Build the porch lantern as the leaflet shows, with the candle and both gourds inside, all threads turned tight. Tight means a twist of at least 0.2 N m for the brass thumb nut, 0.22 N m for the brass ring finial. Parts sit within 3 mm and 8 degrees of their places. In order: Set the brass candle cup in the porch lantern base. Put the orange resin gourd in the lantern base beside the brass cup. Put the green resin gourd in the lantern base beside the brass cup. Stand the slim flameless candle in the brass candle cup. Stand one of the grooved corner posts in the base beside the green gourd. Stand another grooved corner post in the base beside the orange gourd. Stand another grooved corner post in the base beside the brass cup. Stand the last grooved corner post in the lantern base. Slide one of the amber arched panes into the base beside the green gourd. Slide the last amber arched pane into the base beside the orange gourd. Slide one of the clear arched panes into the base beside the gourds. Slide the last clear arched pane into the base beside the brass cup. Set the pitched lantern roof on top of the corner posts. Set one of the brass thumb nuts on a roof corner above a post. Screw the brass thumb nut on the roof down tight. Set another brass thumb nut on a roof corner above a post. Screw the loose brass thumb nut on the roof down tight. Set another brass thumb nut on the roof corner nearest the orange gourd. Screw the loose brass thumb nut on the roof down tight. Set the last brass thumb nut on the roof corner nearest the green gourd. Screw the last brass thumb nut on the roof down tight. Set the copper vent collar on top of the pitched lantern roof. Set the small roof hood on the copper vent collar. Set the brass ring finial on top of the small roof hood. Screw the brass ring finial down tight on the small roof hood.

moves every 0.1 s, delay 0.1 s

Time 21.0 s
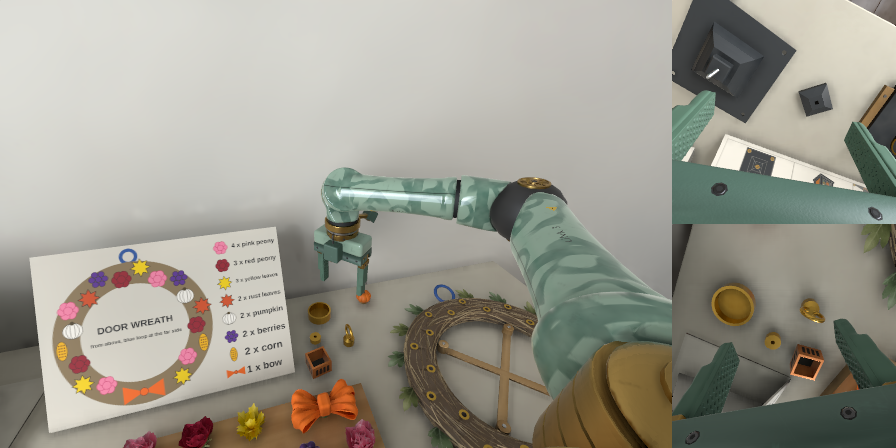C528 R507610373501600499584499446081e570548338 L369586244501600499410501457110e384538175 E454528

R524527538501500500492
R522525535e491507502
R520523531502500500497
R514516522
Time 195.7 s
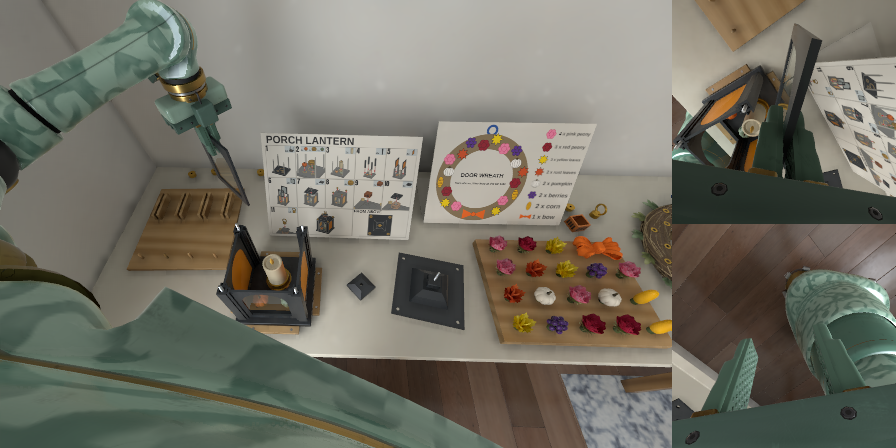C555 R582653216500600500448500414048e628555185 L439604363501600500571499570004e392560308 E524555

B526442527
B524447525
B520453522
B517461518
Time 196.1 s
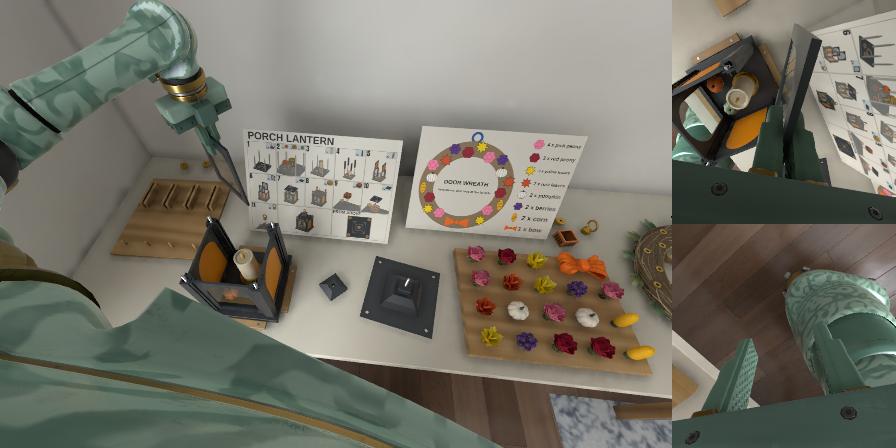C555 R582653216500600500448500414048e631555186 L439604363500600500571500570004e394560307 E524555

B513470514
B509479510
B504489505
hold
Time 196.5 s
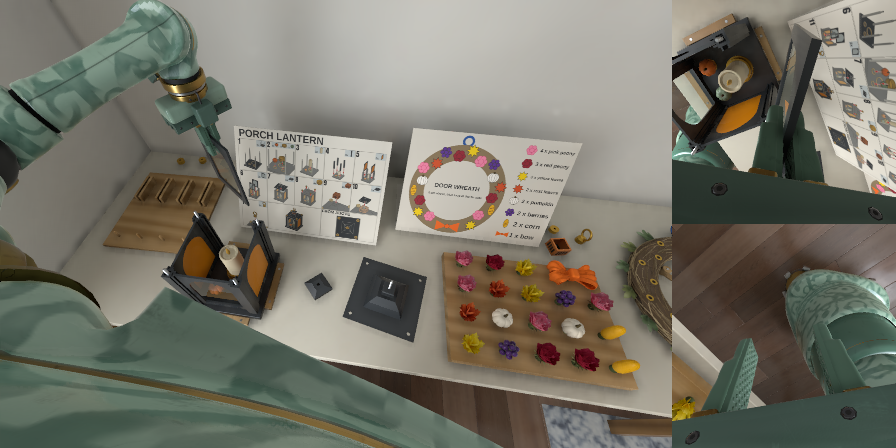C555 R582653216500600500448500414048e631554186 L439604363500600500571500570004e394560307 E524555

hold
hold
hold
hold
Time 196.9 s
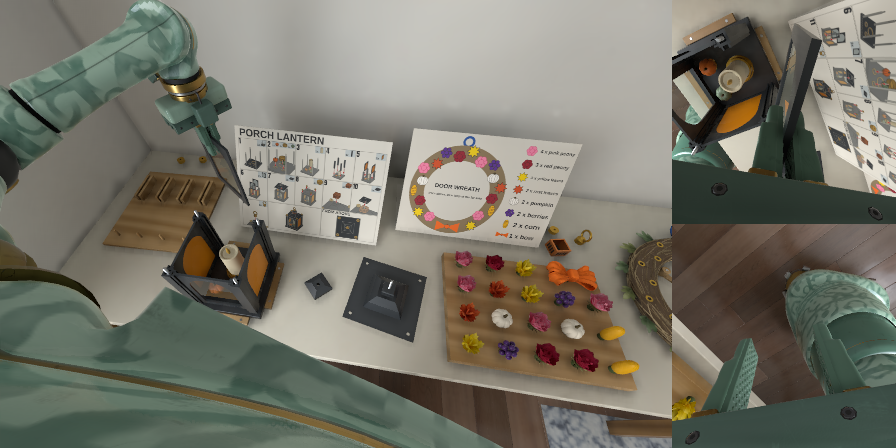C555 R582653216500600500448500414048e632555186 L439604363501600500571499570004e395560307 E524555

hold
hold
L499499498500498500500
L499499495500494500500
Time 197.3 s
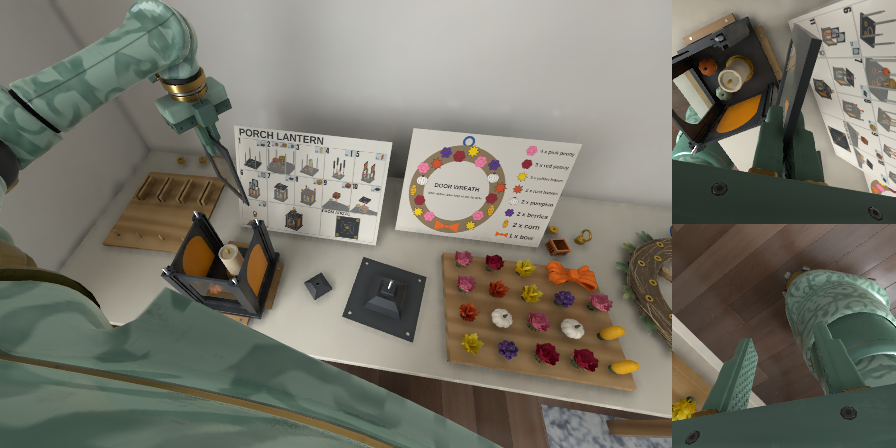C555 R582653216500600500448500414048e632555186 L439604363501600500571499570004e395560307 E524555

L499498491500490500500
L498498488500486500500
L497497485499483500500
L497497484499482500500
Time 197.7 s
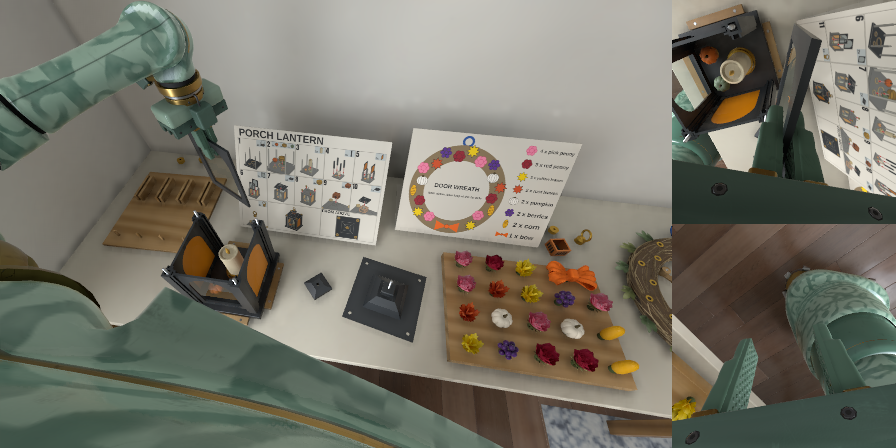C555 R582653216500600500448500414048e632555186 L439604360500600501561499579004e392557305 E524555

L498497483499481500500
L498497484500481500500
L497497484500481500500
L497498485499483501500
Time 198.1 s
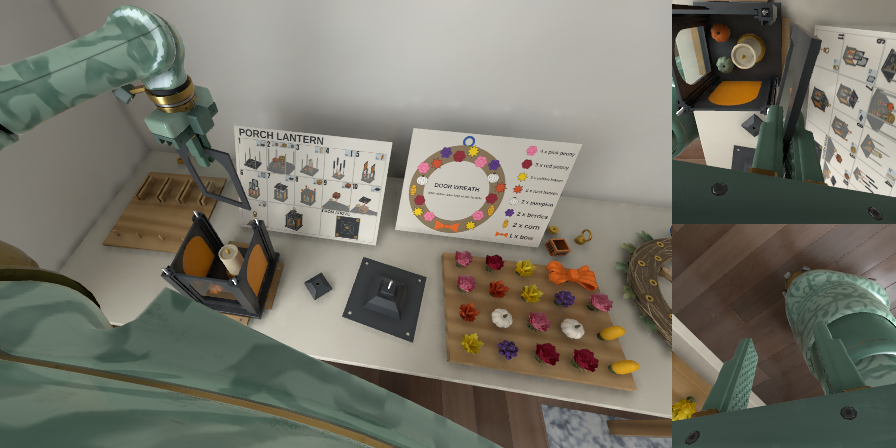C555 R582653216500600500448500414048e632555186 L438603353500600501534499594004e388553301 E524555

L498502488499487500500
L499506493500491500500
L499511496500495500500
L499513498
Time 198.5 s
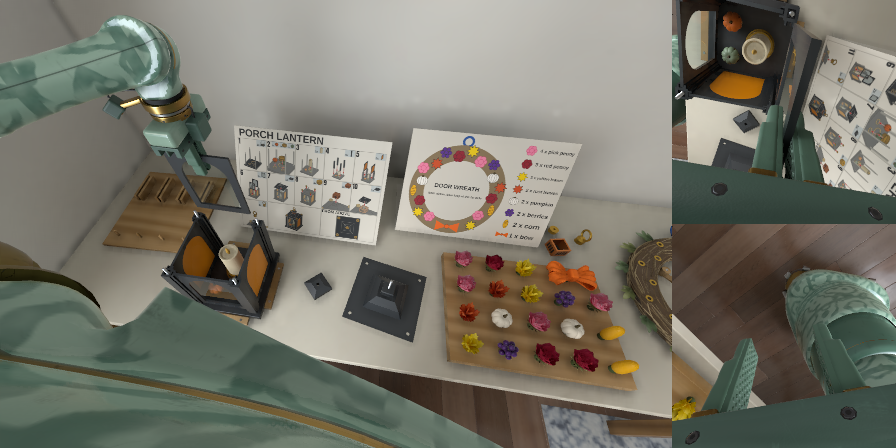C555 R582653216500600500448500414048e632555186 L437604348500600500517500599004e385550298 E524555

L500509499
hold
hold
hold
L500501500500499500500
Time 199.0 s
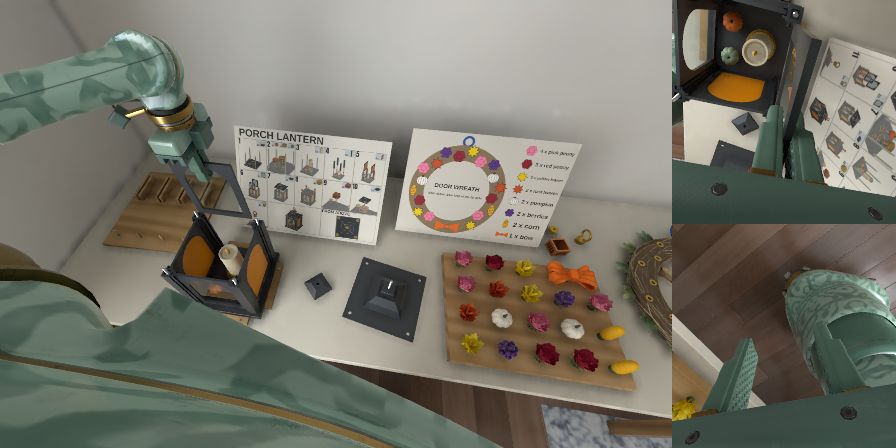C555 R582653216500600500448500414048e632555186 L437607348500600500516500599004e385550298 E524555

L500503499
L501504498
L501504497501500501500
L501505498
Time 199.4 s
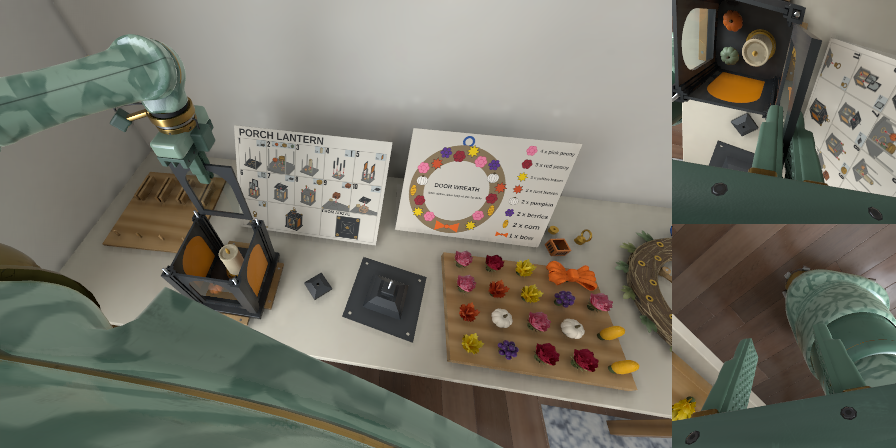C555 R582653216500600500448500414048e632555186 L437609348500600500516500599004e385551298 E524555

L500506498
L500506499
L500505499
L500505499
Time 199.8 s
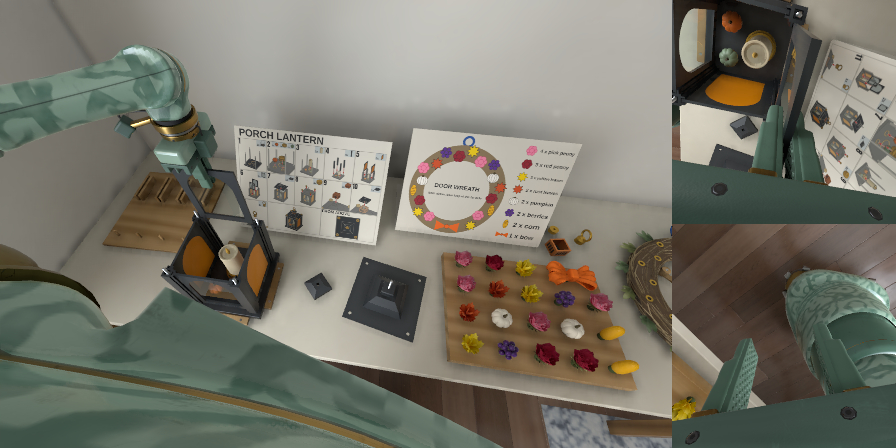C555 R582653216500600500448500414048e632555186 L437611347499600501516499599004e385551298 E524555

L500505500
L500505500
L500505500
hold
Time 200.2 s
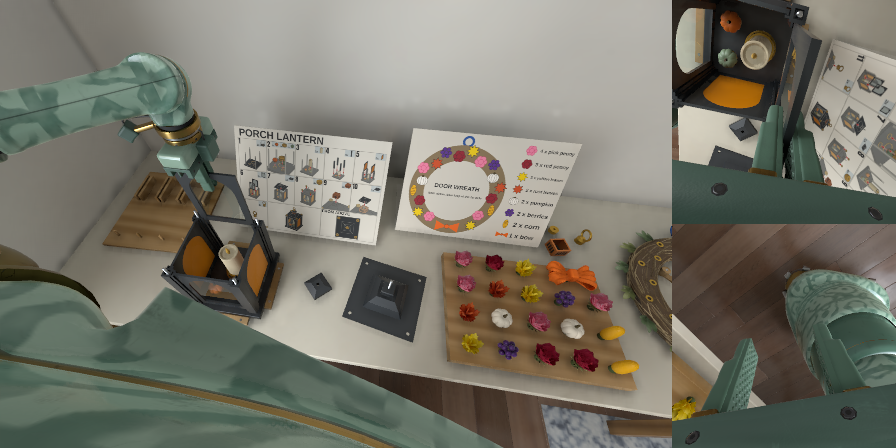C555 R582653216500600500448500414048e632555186 L437614347499600501515499599004e385552298 E524555

hold
hold
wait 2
L500504499
L500510499
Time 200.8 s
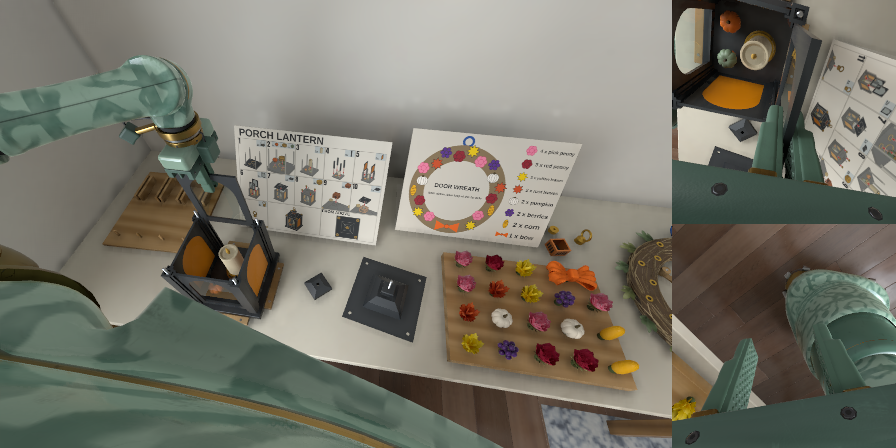C555 R582653216500600500448500414048e632555186 L437614347499600501515499599004e385553298 E524555

L500520499
L500529500
L500537499
L500540499
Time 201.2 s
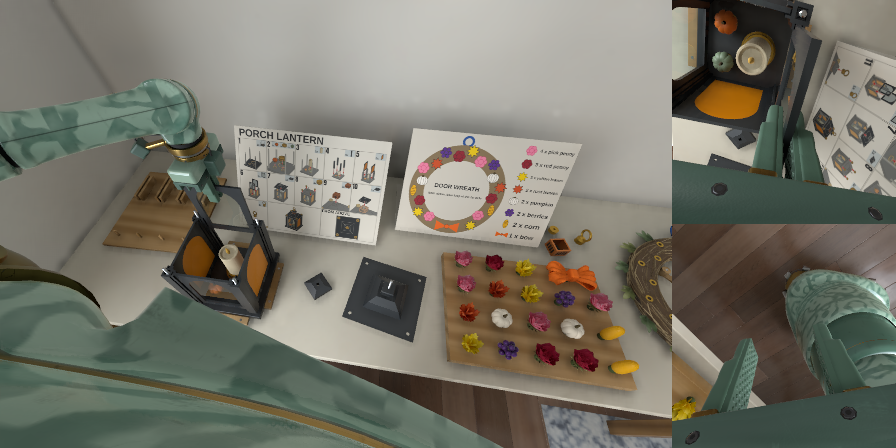C555 R582653216500600500448500414048e632555186 L437624347499600501516499599004e386556298 E524555

L500540499
L500539499
L500539499
L500537499
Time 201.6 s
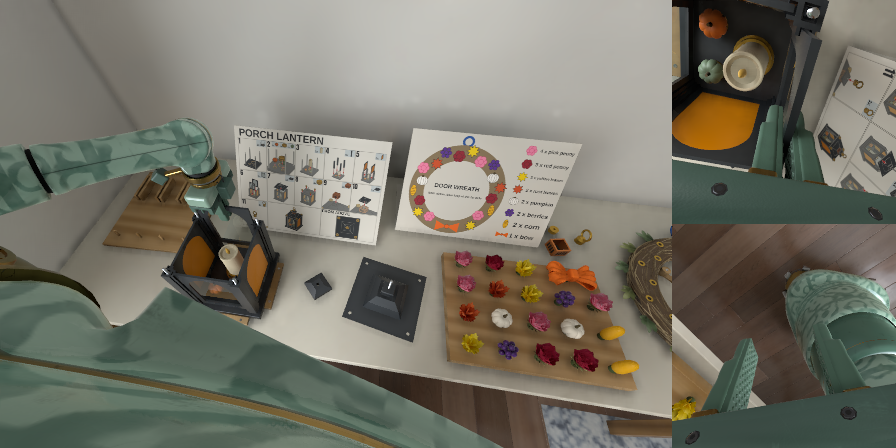C555 R582653216500600500448500414048e632555186 L437641347499600501516499599004e389564297 E524555

L500530499
L499521499
L499511499
L500504499
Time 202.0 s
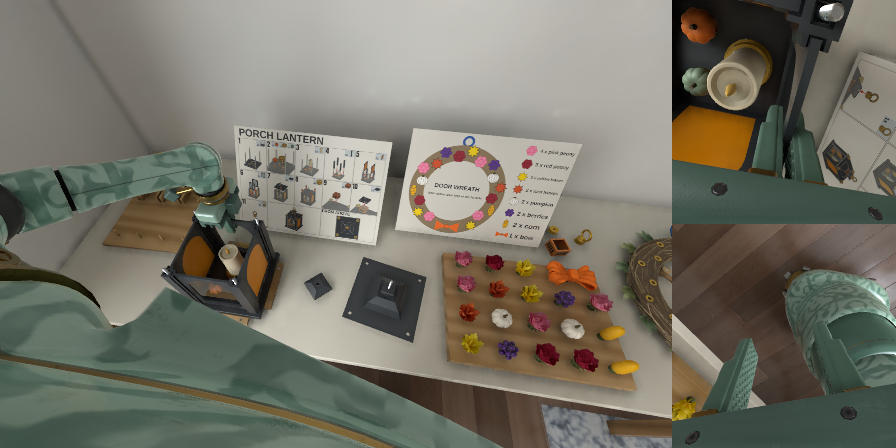C555 R582653216500600500448500414048e632555186 L437653347499600501516499599004e392571297 E524555

hold
hold
L500500499500499500514
hold
hold
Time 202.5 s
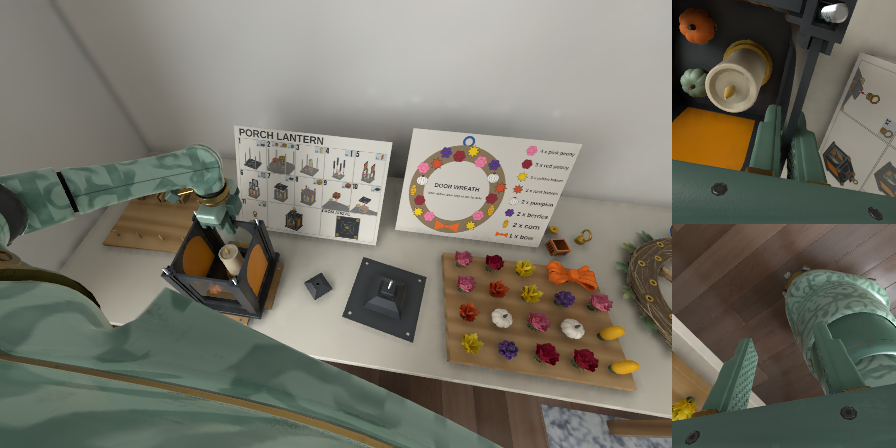C555 R582653216500600500448500414048e632555186 L437653347499600501516499599007e392572297 E524555

hold
L500498500
L500492500
L500483500
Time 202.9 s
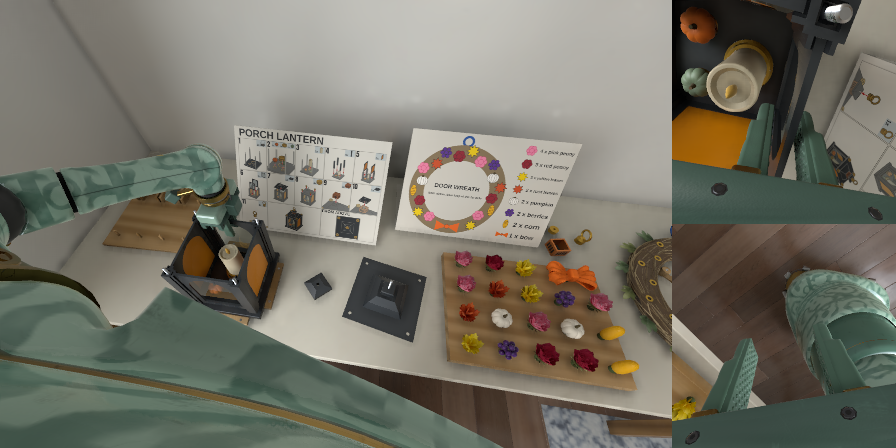C555 R582653216500600500448500414048e632555186 L437653347499600501515499599018e392572297 E524555

L500471500
L501463500500501500504
L503464499
L508471498500501500522
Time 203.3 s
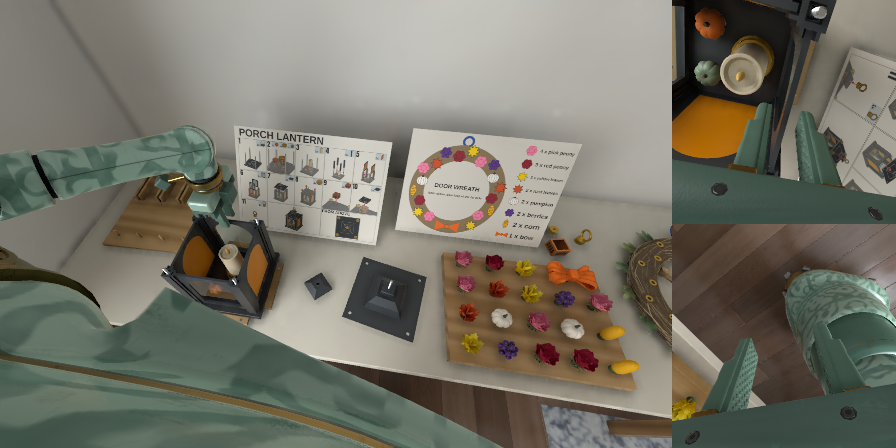C555 R582653216500600500448500414048e632555186 L438641347499600501516499599022e389566297 E524555

L519483494499501500500
L529492492499501500512
L535498490499502500500
L535499490500502500500
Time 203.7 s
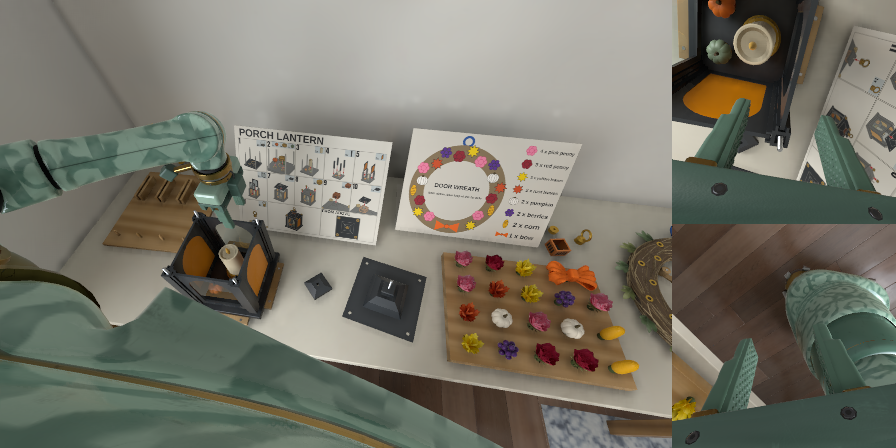C555 R582653216500600500448500414048e632555186 L446634344499600501517499599056e390565299 E524555

L526499491500502500500
L520500493
L520502494500501500500
L527504492500502500500
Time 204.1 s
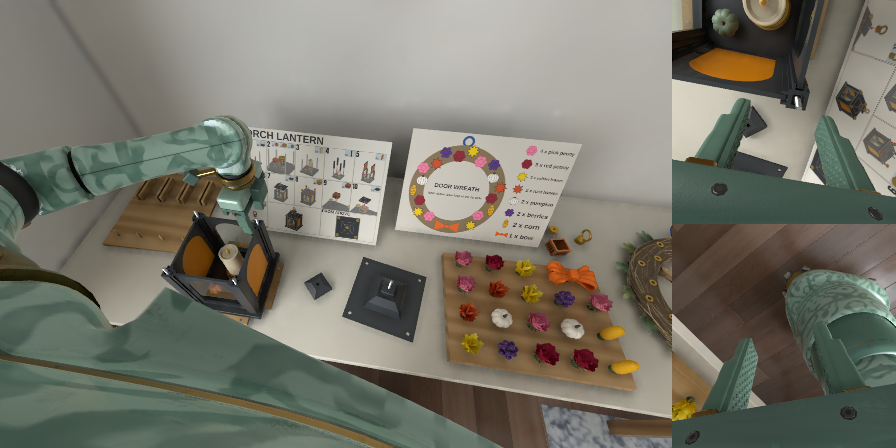C555 R582653216500600500448500414048e632555186 L457634341499600501519499598056e396570302 E524555

L537507489500502500500
L545511485499503500500
L549515484499503500500
L550516485500503500500
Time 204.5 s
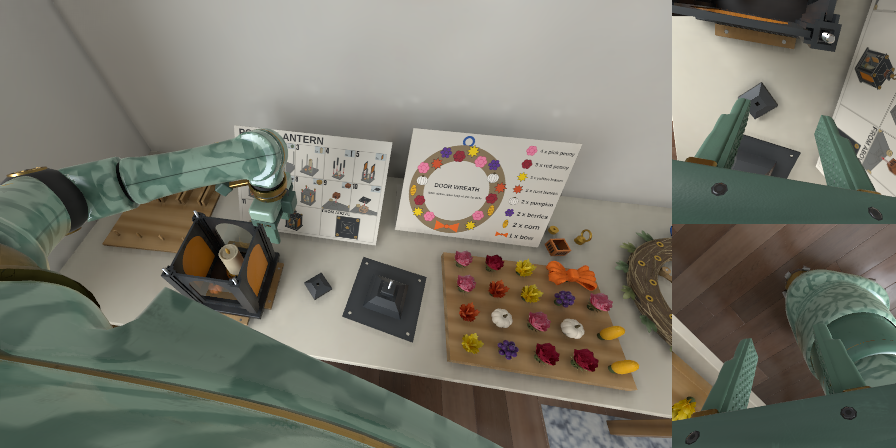C555 R582653216500600500448500414048e632555186 L473638336499600500523500597056e406577306 E524555

L550516485500503499500
L550516484500503499500e542523501
L550516484e544522499
L549516484500503500500
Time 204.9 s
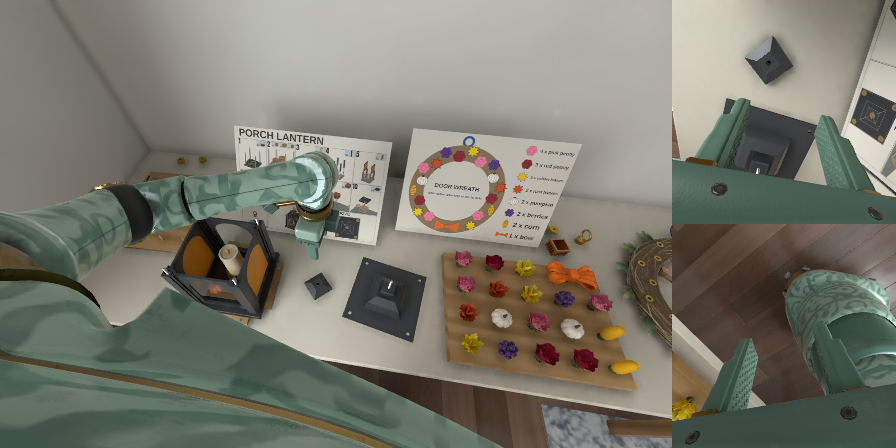C555 R582653216500600500448500414048e632555186 L494646330499600500527500596056e423587308 E524555

L550516485500503499500
L550516485501503499500
L550517484501503499500
L548516485500503500500
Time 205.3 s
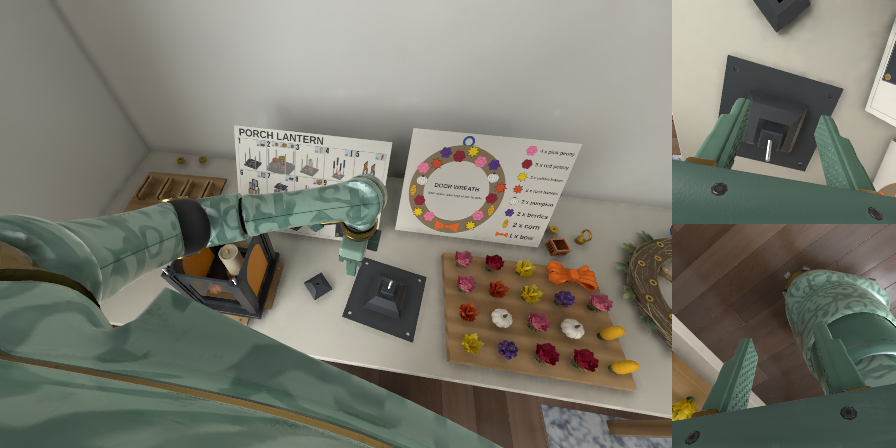C555 R582653216500600500448500414048e632555186 L515653323499600500531500595056e443593307 E524555

L544514486500503499500
L538512489
L527509492501502499500
L516506495
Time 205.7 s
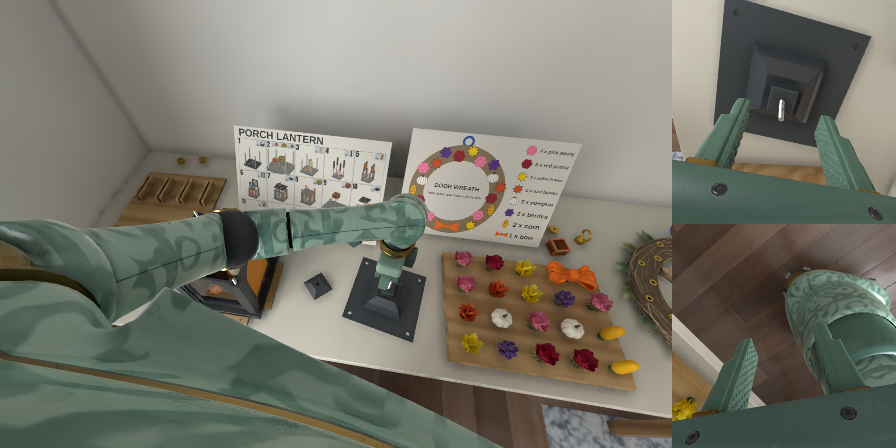C555 R582653216500600500448500414048e632555186 L531658319499600500534501594056e461595303 E524555

L507502498
hold
L500500500
hold
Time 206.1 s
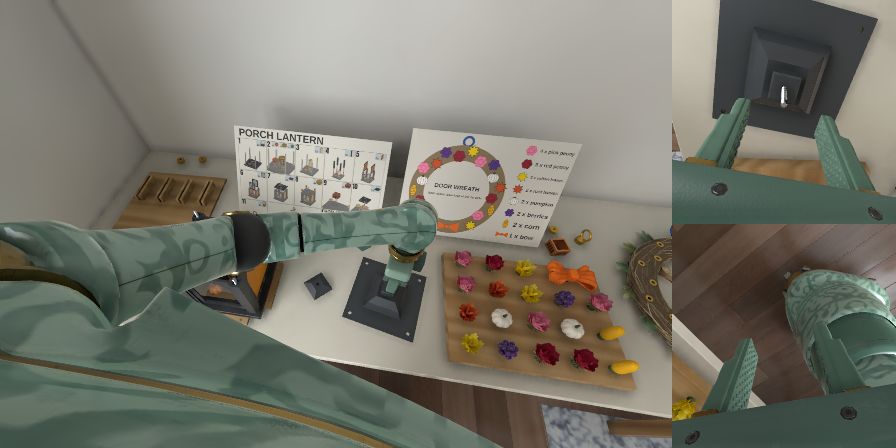C555 R582653216500600500448500414048e632555186 L536659317500600500535500594056e466595302 E524555

hold
hold
L499506500
L499514500
L499522500
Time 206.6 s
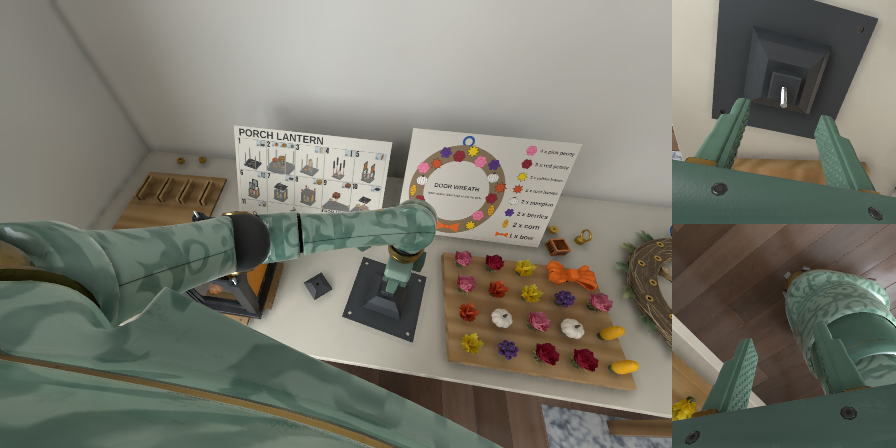C555 R582653216500600500448500414048e632555186 L535661317500600500535500594056e466596302 E524555

L500526500
L499529500
L499528500
L499524500
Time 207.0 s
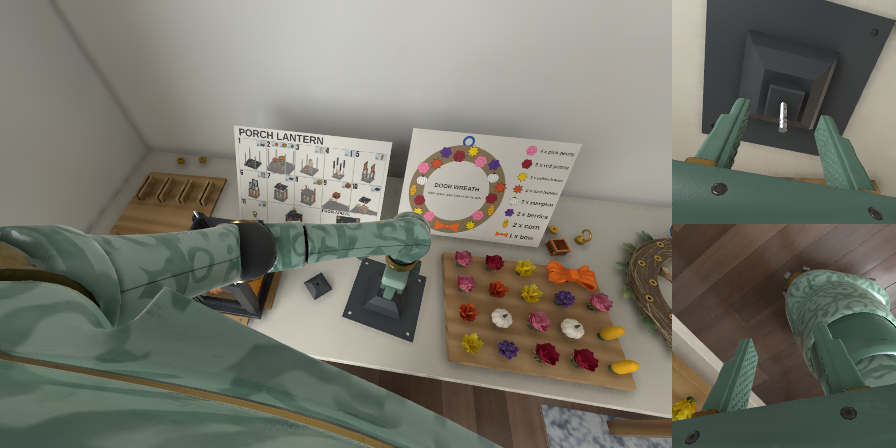C555 R582653216500600500448500414048e632555186 L535670317500600500535500594056e468597299 E524555

L500518500
L500509500
hold
hold
